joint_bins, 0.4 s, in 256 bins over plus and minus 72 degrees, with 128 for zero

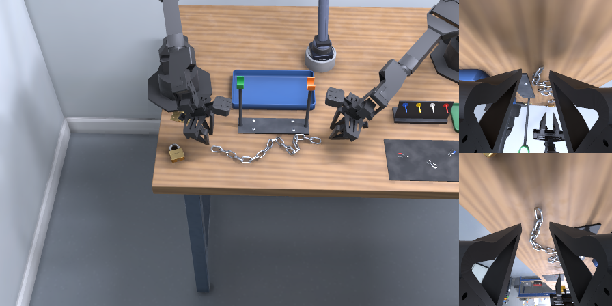R joints 3 -11 137 24 48 -83, 330 -395 917, 13 31 -94, -94 34 -1, 37. L joints 52 37 75 34 53 -71, 338 -34 899, -17 -52 -84, 96 -28 -2, 37. Camera 1502 -432 2355, -61 5 -79, 11 99 -2

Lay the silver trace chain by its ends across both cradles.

124 134 132 140 126 98 143 123 141 112 143 145 96 141
